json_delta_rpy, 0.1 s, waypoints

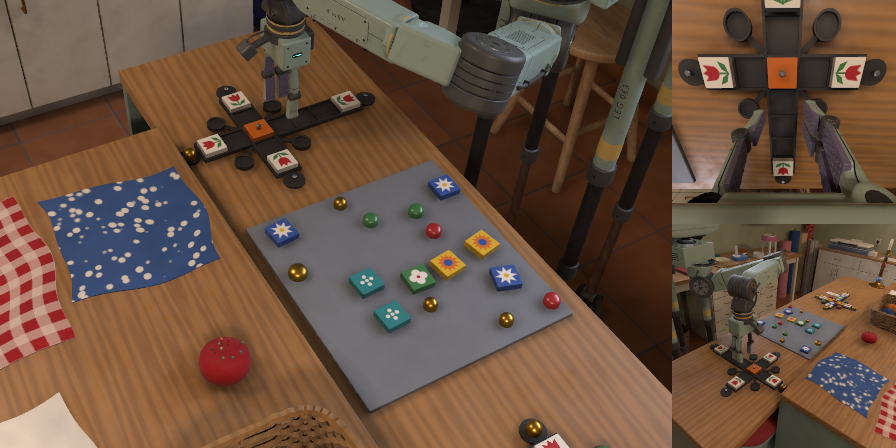R 589 -266 64, 1 -1 -100, -27 -96 0, 48. Camera 1446 625 1054, -52 -45 -73, -70 72 5

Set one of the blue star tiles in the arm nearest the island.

{"arm": {"position": {"x": -31.6, "y": 122.6, "z": 0.6}, "rotation": {"roll": 0.2, "pitch": 0.6, "yaw": 0.1}}}
